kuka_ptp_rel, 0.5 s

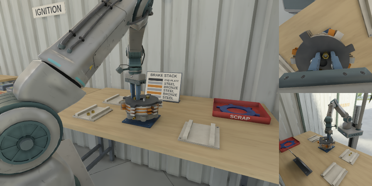R joints -9 45 44 87 -33 62 -126, 520 340 134, 0 0 -100, -10 99 0, 30. Torso joints 511. Base. Camera 89 -324 370, 55 79 -27, 82 -57 -2

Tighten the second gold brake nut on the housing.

PTP_REL {A1 1.79, A2 1.22, A3 3.42, A4 0.32, A5 -3.18, A6 0.85, A7 -15.76}
GRIP(0.1)
